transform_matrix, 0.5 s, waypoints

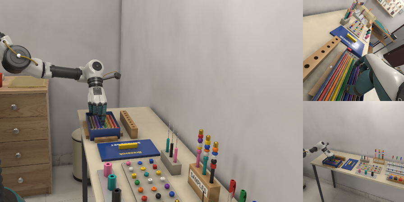R 383 -589 51, 1 -2 -100, -52 -85 1, 37, tips 15 11 125, 15 81 125, 6 45 62, -10 43 56, -22 42 51. Base. Camera -356 -1479 494, 73 61 -29, 65 -76 5
matrix: 0.853 -0.522 0.008 0.383 -0.522 -0.853 -0.018 -0.589 0.016 0.011 -1.000 0.051; gripper: 0.037; thumb: 0.015 0.011 0.125; index: 0.015 0.081 0.125; middle: 0.006 0.045 0.062; ring: -0.010 0.043 0.056; little: -0.022 0.042 0.051
base: 0.000 0.000 0.000

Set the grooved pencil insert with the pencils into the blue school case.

matrix: 0.853 -0.522 0.008 0.384 -0.522 -0.853 -0.018 -0.589 0.016 0.011 -1.000 0.050; gripper: 0.046; thumb: 0.015 0.004 0.125; index: 0.015 0.089 0.125; middle: 0.006 0.044 0.065; ring: -0.010 0.042 0.058; little: -0.022 0.041 0.053
